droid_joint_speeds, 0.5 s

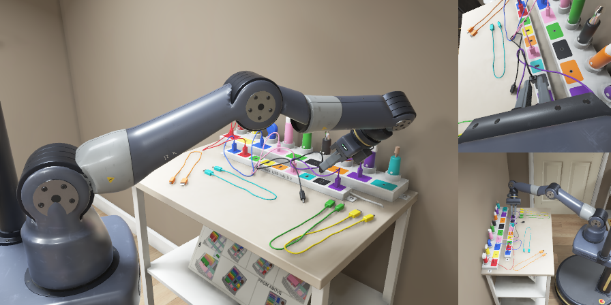R joints 0 77 17 37 104 67, 676 137 82, -30 59 -75, 89 46 0, 15. Torso joints 435. Base. Camera 151 -653 481, 29 88 -37, 95 -31 0

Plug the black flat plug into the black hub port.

[0.01, 0.05, -0.07, 0.04, 0.04, 0.01, 1.00, 0.000, 0.000, 0.000, 0.000]
